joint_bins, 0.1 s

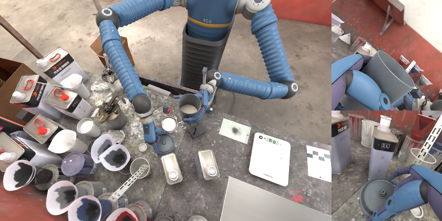R joints 111 25 -112 78 -88 32 -124, 941 18 59, -7 45 -89, 99 16 0, 63, tips 13 -8 144, 16 106 142, 7 34 72, -9 33 62. L joints 63 39 -54 120 -5 -63 151, 816 66 212, 69 -72 -5, -72 -69 -2, 104, tips 15 33 136, 22 -93 143, 6 -80 142, -11 -84 137. Torso joints 232. Camera 1108 157 834, -38 -23 -89, -37 93 -7

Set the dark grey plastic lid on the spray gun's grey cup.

130 130 135 127 137 135 114 107 129 128 129 127 127 128 128 128 126 128 129 126 128 128 128 128 128 128 128 121 128 125 128 128 129 127 128 131 127 128 129 128 128
